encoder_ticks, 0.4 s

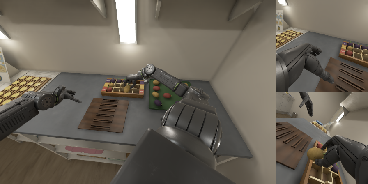R joints -9 59 16 86 106 -54 -50, 480 -471 977, 26 27 -93, 85 38 35, 20, tips 12 17 104, 12 60 105, 5 38 52, -8 35 48, -18 35 43. L joints 91 -2 -111 57 97 -25 63, 614 -185 1032, -18 -58 -80, -97 22 7, 81, tips 13 10 103, 18 -89 104, 3 -90 105, -11 -90 102, -24 -88 86. Torso joints 799. Base. Head -54 45. Camera 101 -69 1471, 41 -57 -71, -81 -59 0
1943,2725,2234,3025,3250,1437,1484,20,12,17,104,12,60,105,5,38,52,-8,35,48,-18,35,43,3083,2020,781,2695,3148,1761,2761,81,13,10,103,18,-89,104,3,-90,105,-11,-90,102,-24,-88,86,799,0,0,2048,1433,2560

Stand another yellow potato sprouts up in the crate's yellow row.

2281,2686,2033,2838,3194,1308,1020,4,14,36,99,15,41,100,5,38,52,-9,34,48,-18,34,43,3082,2021,781,2695,3148,1762,2760,81,13,10,103,18,-89,104,3,-90,105,-11,-90,102,-24,-88,86,799,0,0,2048,1433,2560
